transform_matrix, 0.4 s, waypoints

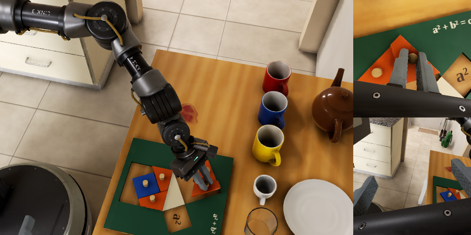R 392 -217 326, -14 97 -18, 91 20 36, 110. L 752 77 70, 49 -24 -84, -45 -89 -1, 13. Camera 788 -378 1117, -13 52 -84, 97 24 -1
right matrix: -0.386 0.912 -0.139 0.392 0.118 0.198 0.973 -0.217 0.915 0.359 -0.184 0.326; gripper: 0.110
left matrix: 0.746 -0.451 0.490 0.752 -0.381 -0.893 -0.241 0.077 0.546 -0.006 -0.838 0.070; gripper: 0.013

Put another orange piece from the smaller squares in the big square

right matrix: -0.387 0.912 -0.139 0.391 0.118 0.199 0.973 -0.216 0.915 0.360 -0.184 0.326
left matrix: 0.751 -0.450 0.484 0.600 -0.379 -0.893 -0.242 0.091 0.541 -0.002 -0.841 0.090; gripper: 0.000
